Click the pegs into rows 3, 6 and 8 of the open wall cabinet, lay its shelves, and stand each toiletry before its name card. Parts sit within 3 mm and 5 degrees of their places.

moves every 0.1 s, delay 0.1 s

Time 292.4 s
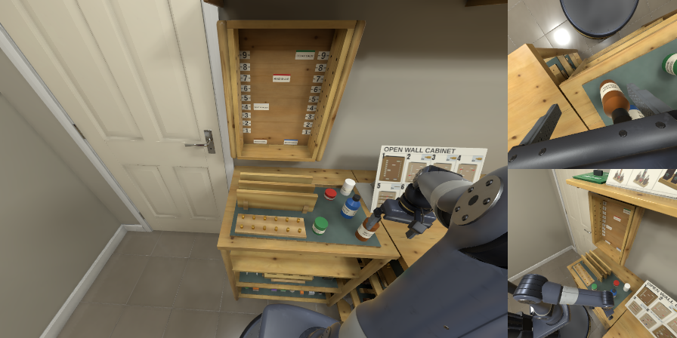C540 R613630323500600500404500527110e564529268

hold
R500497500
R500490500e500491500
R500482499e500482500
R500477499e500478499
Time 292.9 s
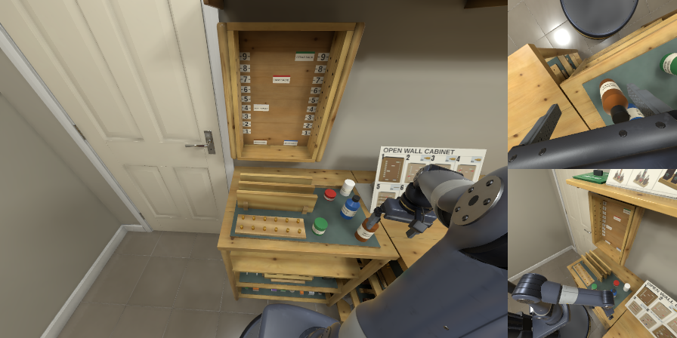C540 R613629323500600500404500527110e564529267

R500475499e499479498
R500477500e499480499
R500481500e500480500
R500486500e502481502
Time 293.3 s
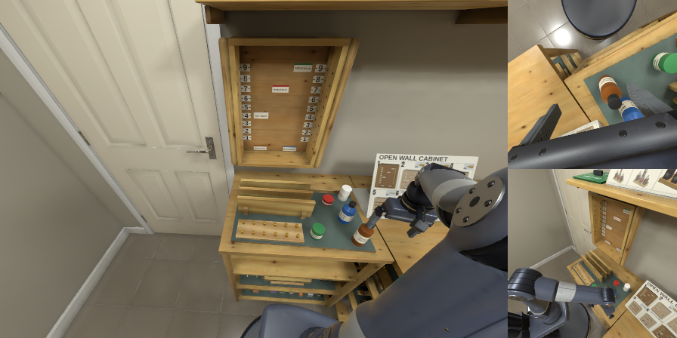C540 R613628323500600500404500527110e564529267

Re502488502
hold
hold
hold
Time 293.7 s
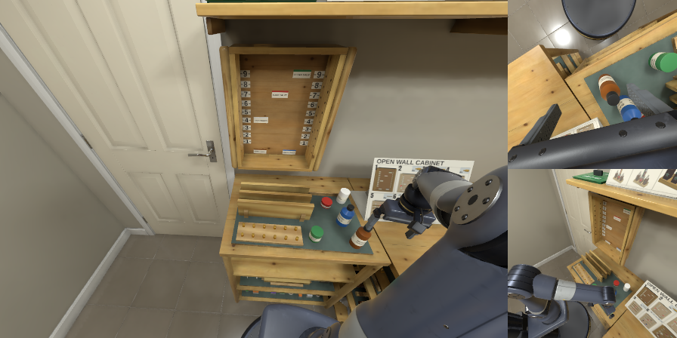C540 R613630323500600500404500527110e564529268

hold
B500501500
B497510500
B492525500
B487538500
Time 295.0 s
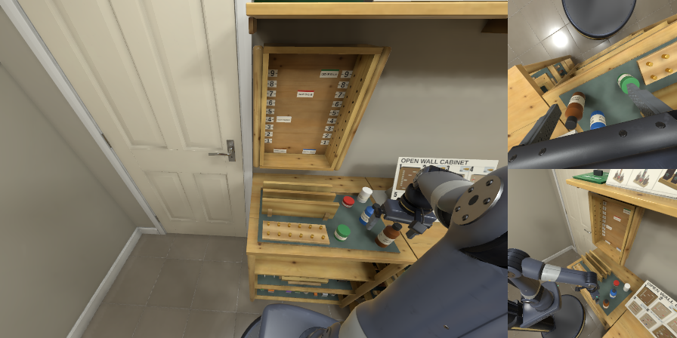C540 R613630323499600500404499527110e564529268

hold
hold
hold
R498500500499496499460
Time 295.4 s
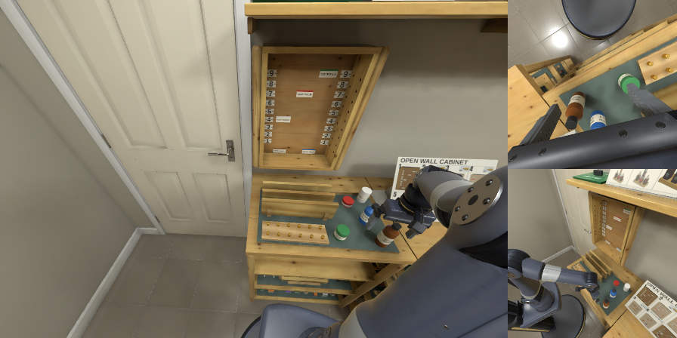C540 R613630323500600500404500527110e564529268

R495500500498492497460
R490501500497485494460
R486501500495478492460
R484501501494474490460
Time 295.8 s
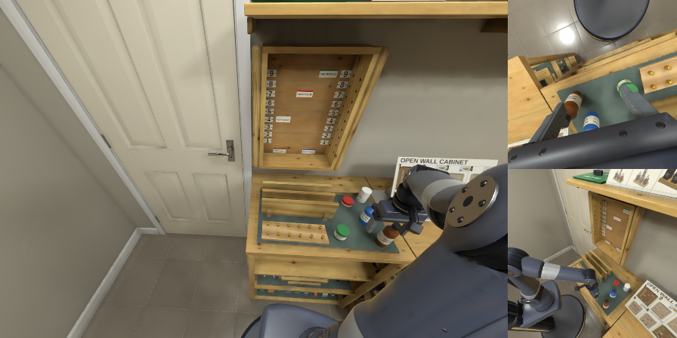C540 R609630323508600496400508505081e561529267

R483502501494472490460
R483502501494472490460
R484501502494472490500
R483501503493472490500
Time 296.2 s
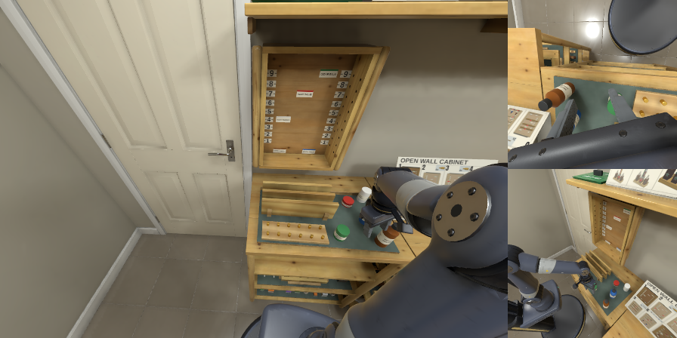C540 R602631324526596494410522462045e555527265

R483501503493473489500
R483501503494473490500
R483501503494472490500
R483501503494472490500
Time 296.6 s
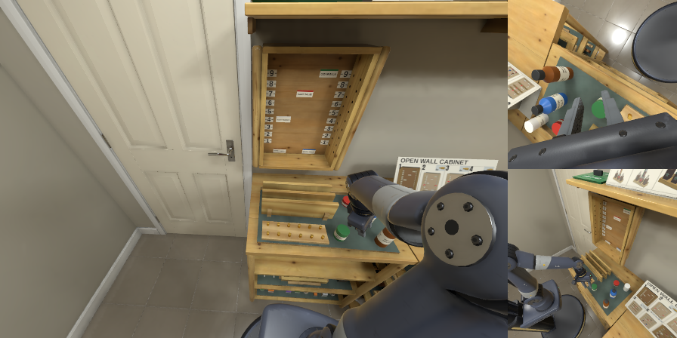C540 R594632325543590499438528427032e550526262

R482501504494471490500
R482500504494471490500
R482501504494472490500
R482501505494472490500
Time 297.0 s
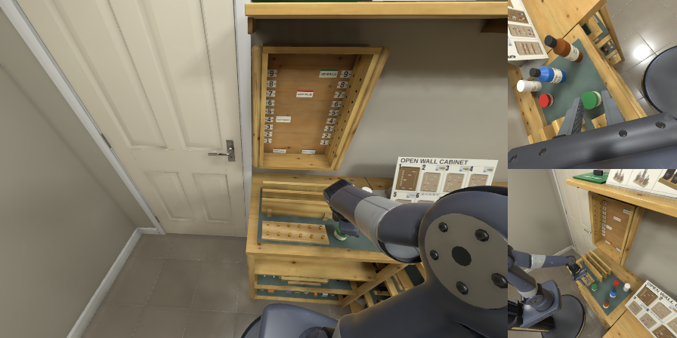C540 R586632327554583512480527406032e547526258

R481501505494472490500
R481501505494473489500
R481502505494473490500
R480504505493472490500
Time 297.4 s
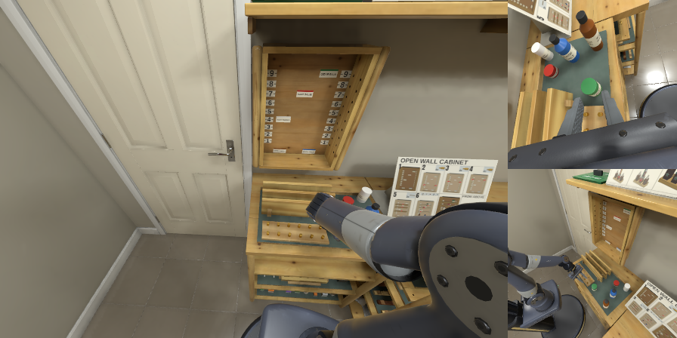C540 R578633329558576529525517405032e546525256

R481509505494472490500
R483521507494474491500
R485532507495477492500
R490537505497484494500
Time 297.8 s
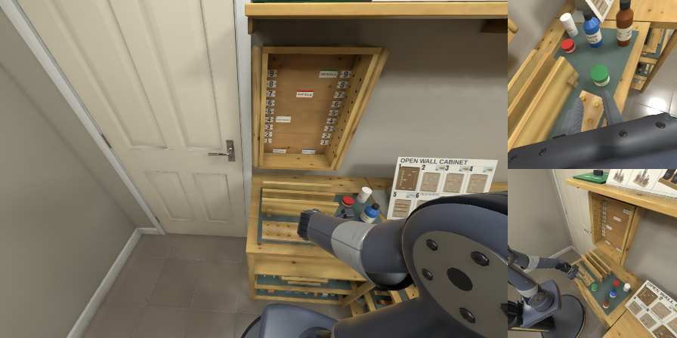C540 R570641332554571544561503421032e544527264

R496534502498492498500
R500524502499497500500
R501513501
R501505500
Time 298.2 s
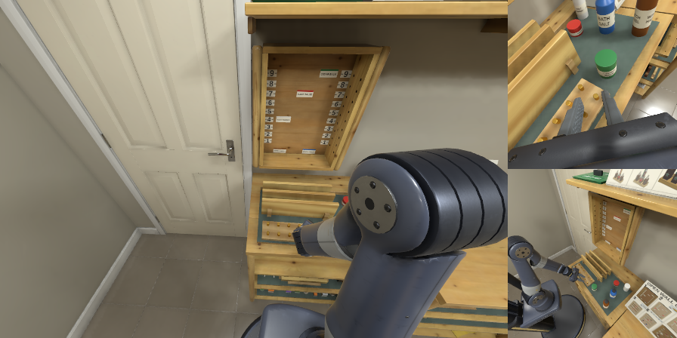C540 R569652333553571547567500425032e542531278

hold
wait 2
R501500499
R502499499
hold
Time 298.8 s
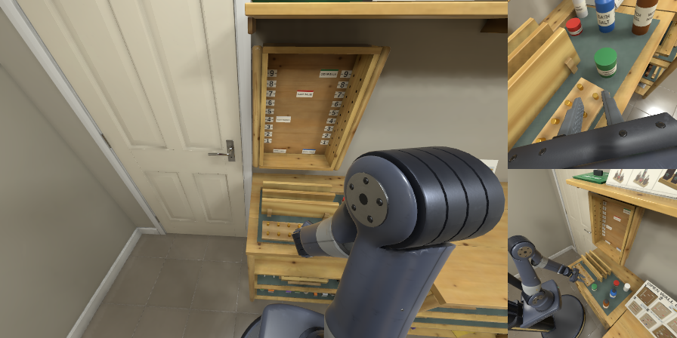C540 R569653333553571547567500425032e542531279

hold
hold
R502504501500500500488
R504509503
R506515505
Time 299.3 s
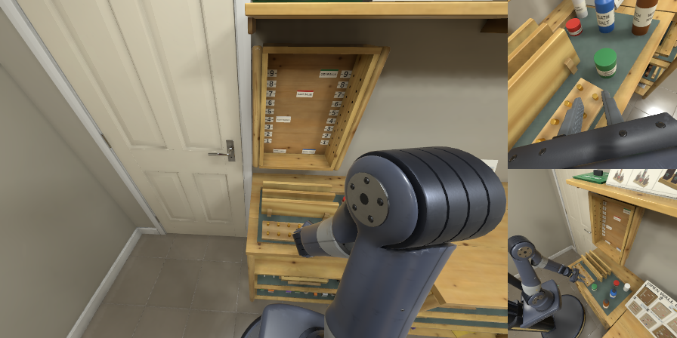C540 R570654333553571547567500425025e542532282

R508520507
R509523508501500500500
R509522507
R507517505
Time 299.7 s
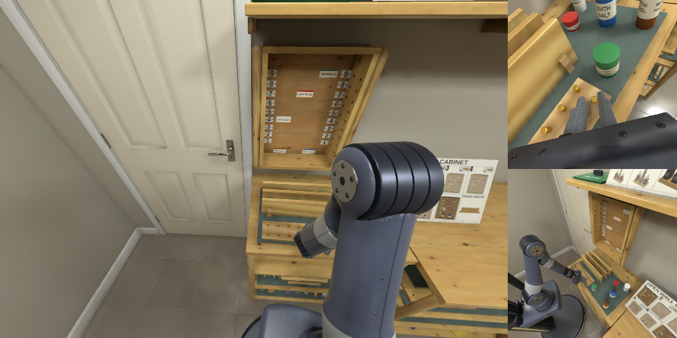C540 R573663336553571547567500425020e544539295

R505510503500500500480
R502505501
R501501500
hold
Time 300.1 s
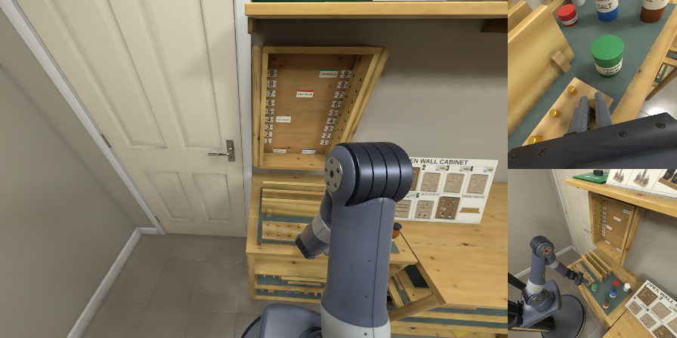C540 R575667338553571547566500425011e544542299

R501498499
R500491499
R500481500500499499500
R501469501498498495500
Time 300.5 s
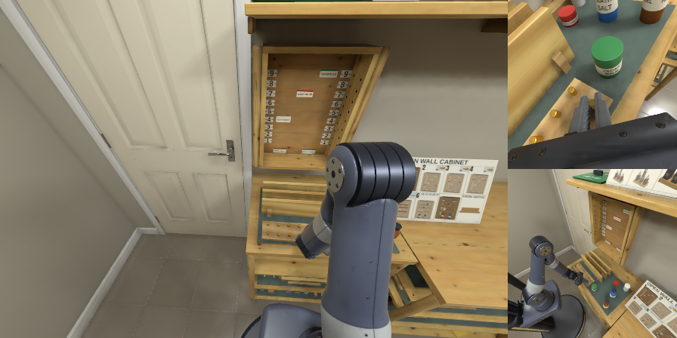C540 R575664338553571547567500425011e544538294

R503461503496497492500
R503457507494495487500
R504455513491493482500
R505454522489491477500
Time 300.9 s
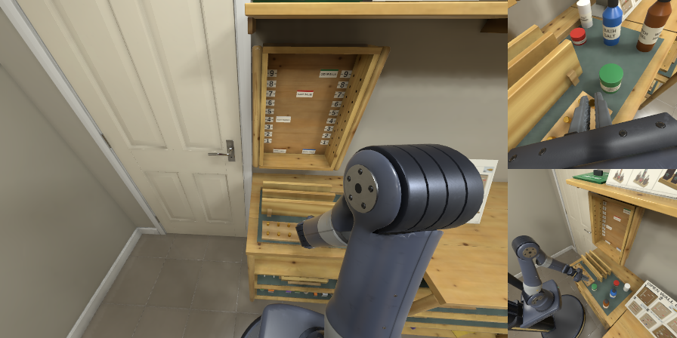C540 R576647341560565546570484431011e543531279

R506454529488490474500
R507456535487489473500
R507460537487489473500
R507463541487488472500
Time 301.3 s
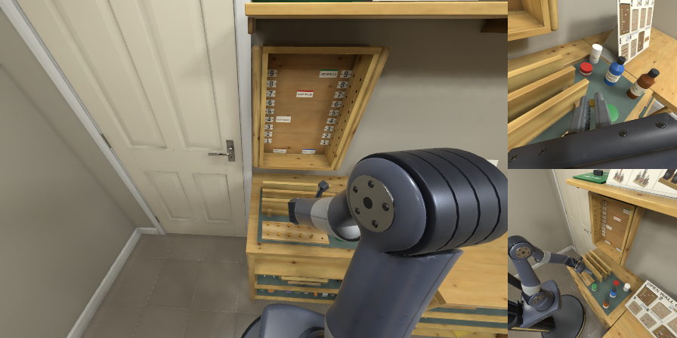C540 R578628354574548546567447448011e541531279

R507464544487488472500
R507465544488488472500
R506466544488488472500
R506467547487489472500
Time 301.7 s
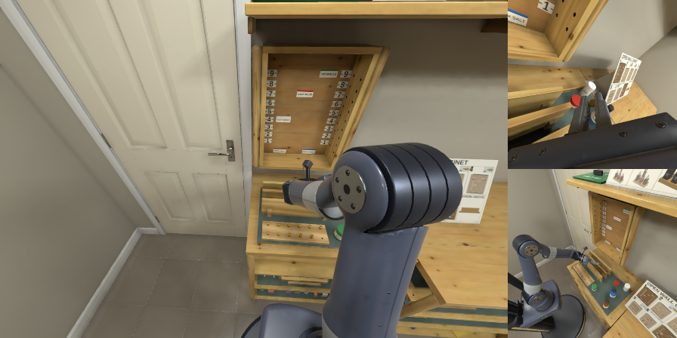C540 R581613373581525553544415473011e541535288

R506468549488489474500
R507471552490490477500
R508476553491491481500
R508483553493493486500
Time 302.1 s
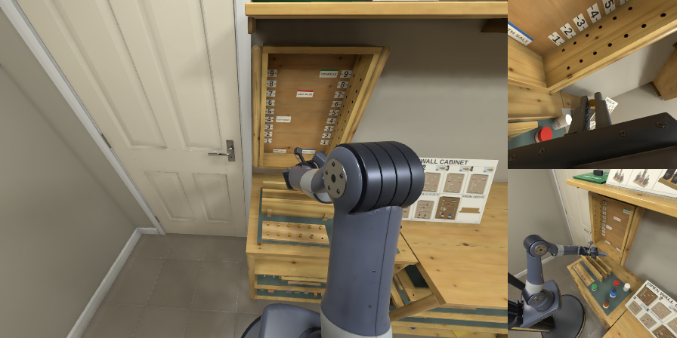C540 R584600396578506562512401493011e543541298

R508488550496495491500
R508493547498497494500
R508497540
R506499528
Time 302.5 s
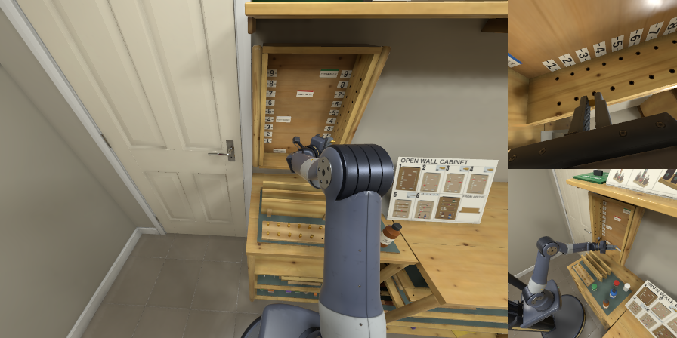C540 R587595417575500566500400500011e545550309

R504500516500499500500
R502500506
hold
R500499499
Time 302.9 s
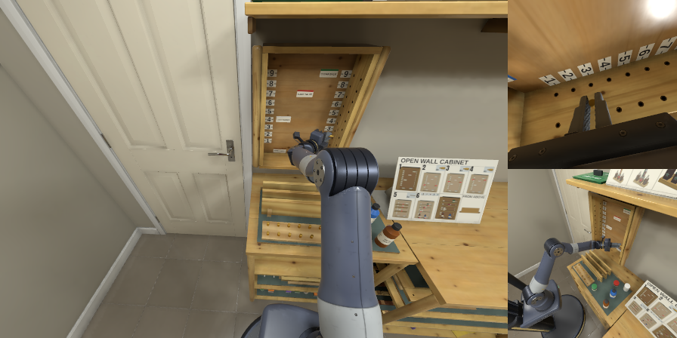C540 R588595424575499567499400500011e545552312

hold
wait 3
R500499497
hold
hold
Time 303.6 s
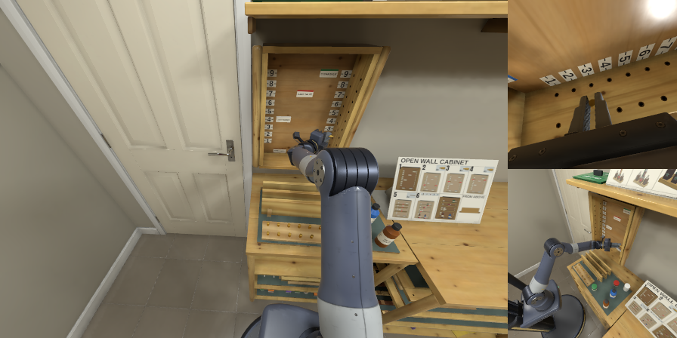C540 R588595424575500567500400500011e545552312

R501499499
hold
R502499504
R504499515500499500500
R508500523
R512500525500499500500
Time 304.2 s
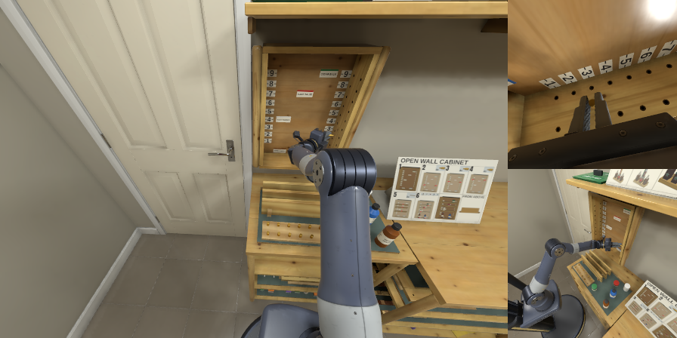C540 R589595428574500567500400500011e546556315

R512500520
R508499511
R507498504
R511499500
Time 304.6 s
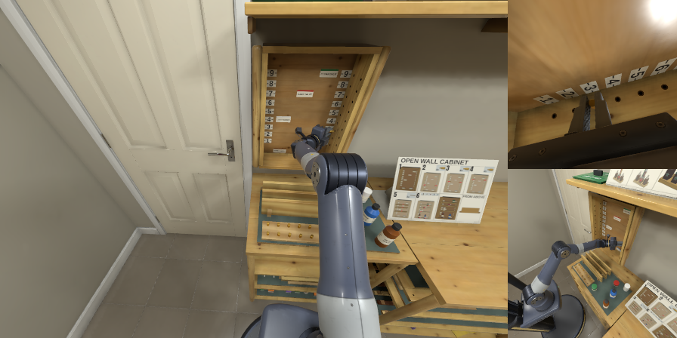C540 R593596436574500568500400500011e548561319

R513499498
R514499497
R514499497
hold
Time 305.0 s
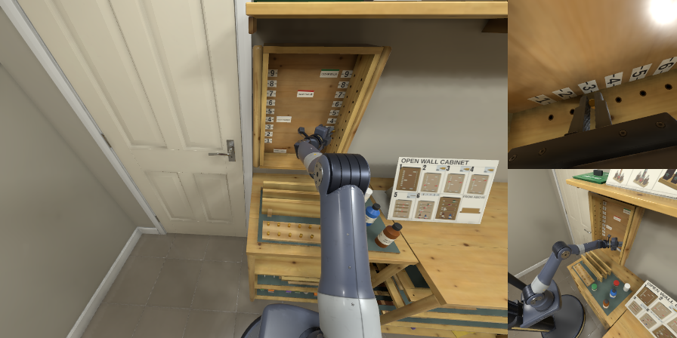C540 R597596436573500568499400500011e551561319

R506499498
R502499498
R500499498
hold
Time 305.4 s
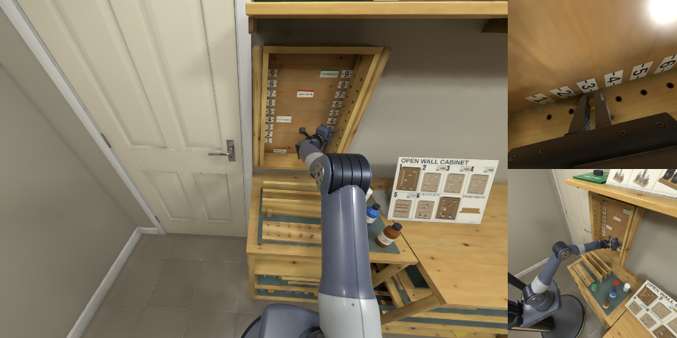C540 R597596436573500568500400500011e550561319

hold
R502499498500501500521
hold
R501499498
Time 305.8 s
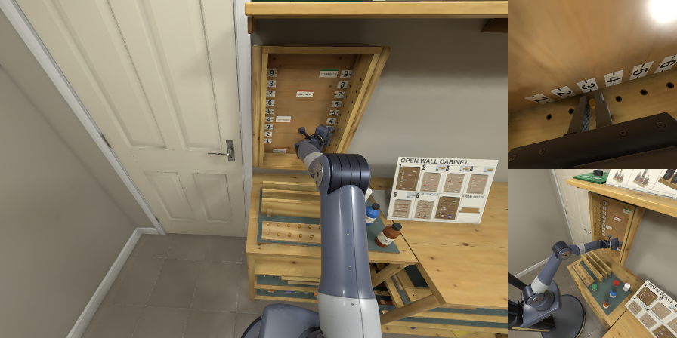C540 R597596436574500568500400500021e550561319

hold
hold
hold
R497499495
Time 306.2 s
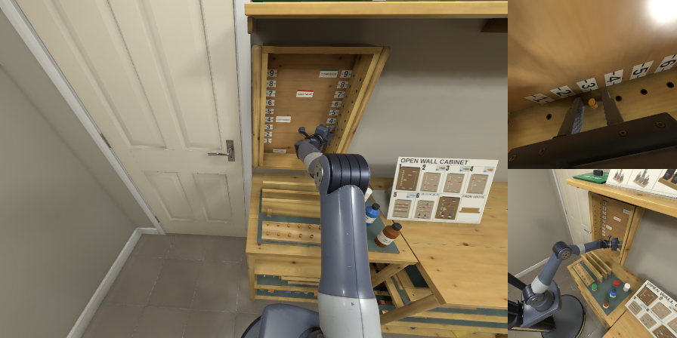C540 R597596436574500567500400500032e550561319

R491499490
R484498480
R479499468
R479499454501500501500
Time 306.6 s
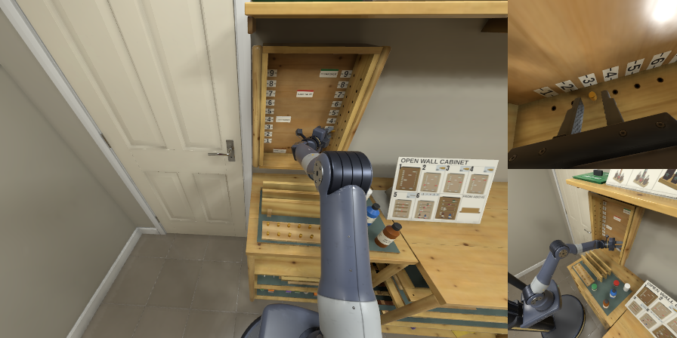C540 R590596428574500568500400500032e546555314

R484501443501500502500
R490505437502502506500
R491510436505505511500
R491516439508508516500
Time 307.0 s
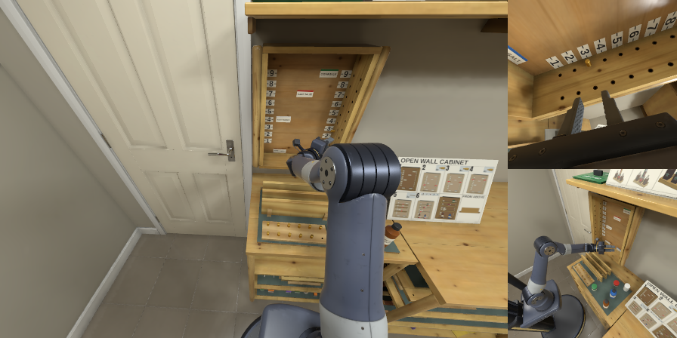C540 R584598402575503566508400496032e543541299

R491521441510510522500
R492525446511511525500
R492526453512512526500
R493527460512512527500
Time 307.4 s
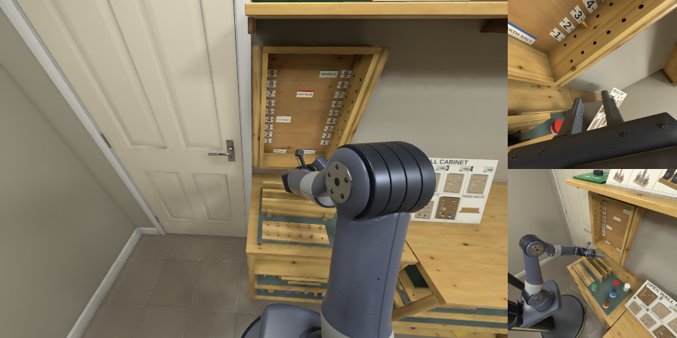C540 R580608379580521556539411477032e541535288

R493527464512511527500
R492526467512511526500
R492526468512512526500
R492526468512512527500
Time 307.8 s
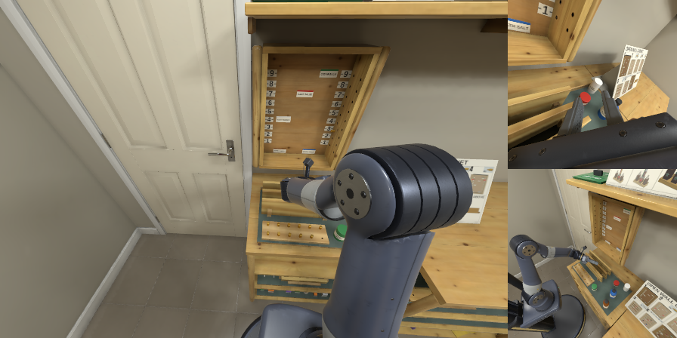C540 R576620365577542548563438453032e540532281

R492526468512511527500
R492529468512511526500
R491533469512511526500
R492539473511510524500
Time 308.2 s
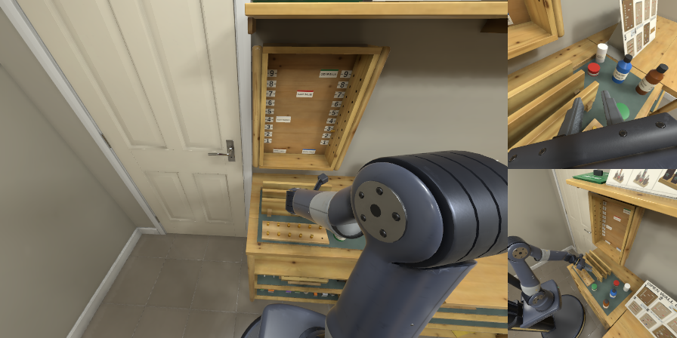C540 R572633351564562546571477433032e542529273

R494544478509508520500
R497546485506506515500
R500541492503503509500
R500530497501501504500
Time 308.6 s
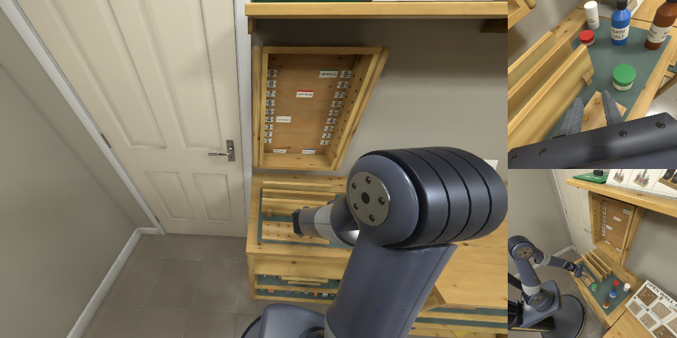C540 R570651344553570547567499426032e543532283

R501519499
R501510500
R501503500
hold
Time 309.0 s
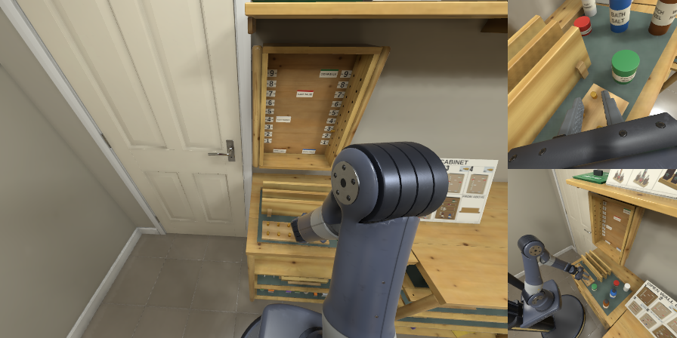C540 R571657344553571547567500426032e542535289

hold
hold
R501500500
R501500501
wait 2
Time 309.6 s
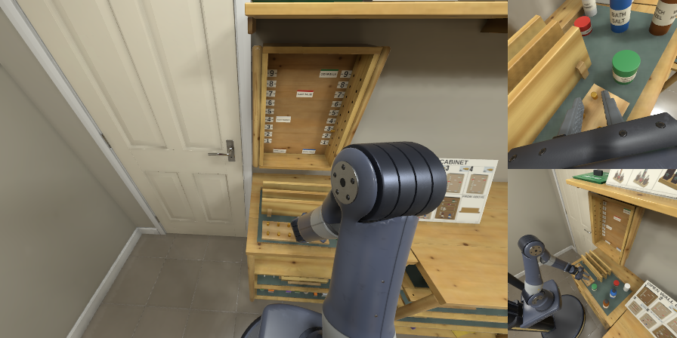C540 R571657344553571547567500426032e542535289

hold
R503505501501500500488
R506510504
R509517507
R510520509
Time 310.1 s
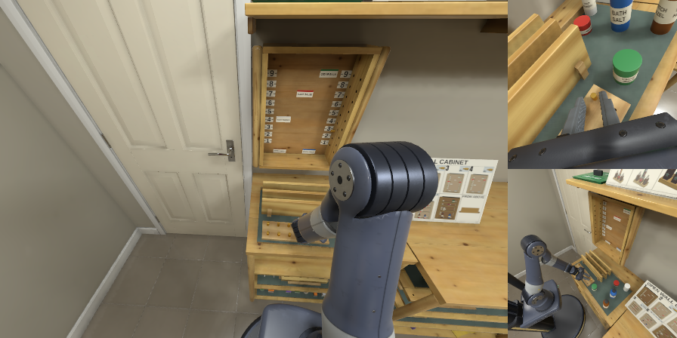C540 R572660346553570548567500426020e543539295

R510518508
R507512505500500500481
R503506502
R501501500
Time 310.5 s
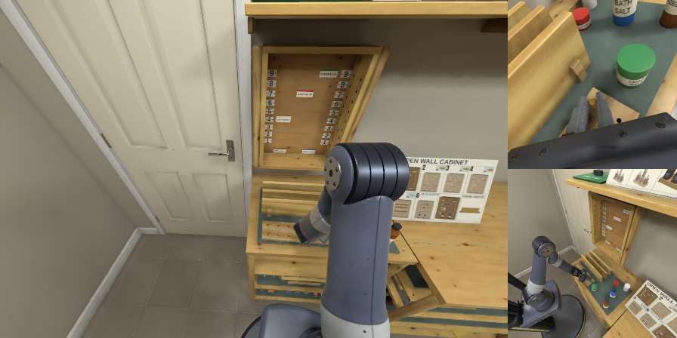C540 R576667349553570547567500425012e545543301

hold
R500499500
R500492500
R501481500
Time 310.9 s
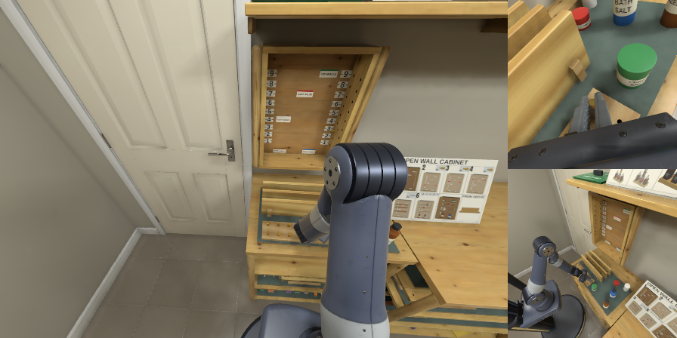C540 R576666349553571547567500426011e545542300

R502467501498499496500
R502457503496497490500
R503449509494495484500
R505443514492493478500
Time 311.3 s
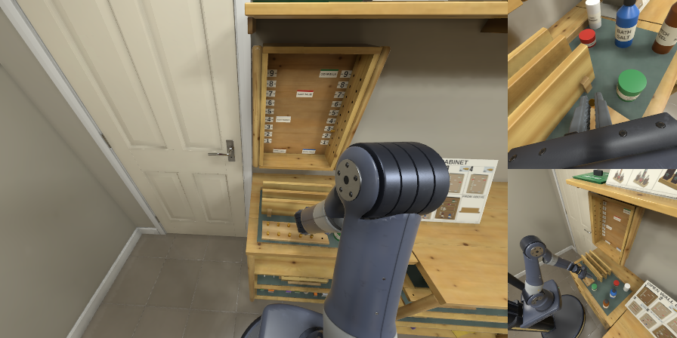C540 R577648351560565546569487429011e544534287

R507440521490492474500
R508440527489491472500
R509442532488491472500
R510443536489491471500
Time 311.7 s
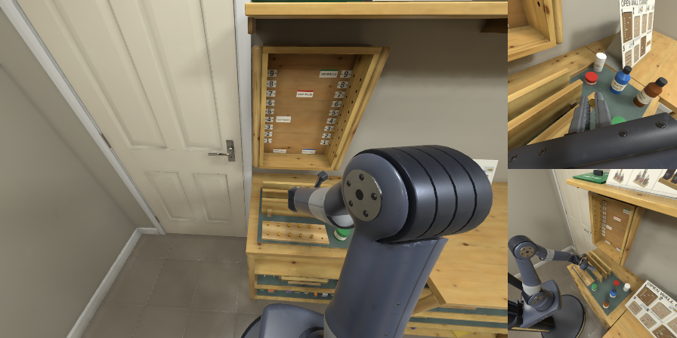C540 R580623363576546546565449444011e542532281

R510444538489490471500
R509445538489490471500
R509444539490490471500
R508446539490491472500
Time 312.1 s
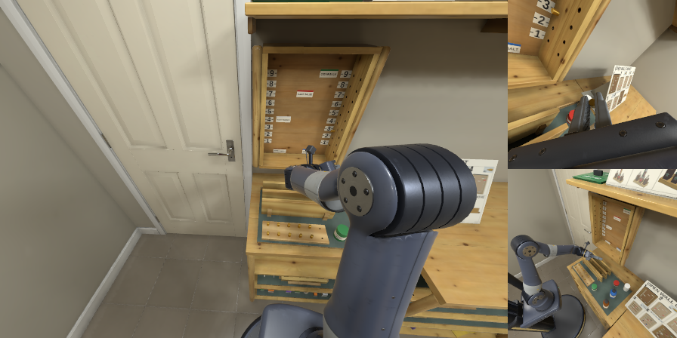C540 R583599380583520553543418463011e542533284

R507448540490491472500
R507451542490491474500
R508457544492492478500
R508465545494493483500
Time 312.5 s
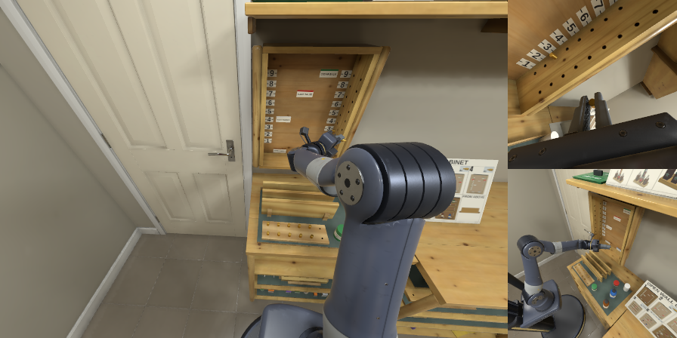C540 R586578398579498561513403480011e544536290

R509473547495495487500
R509479547497497491500
R508486544498498495500
R507491539499498498500
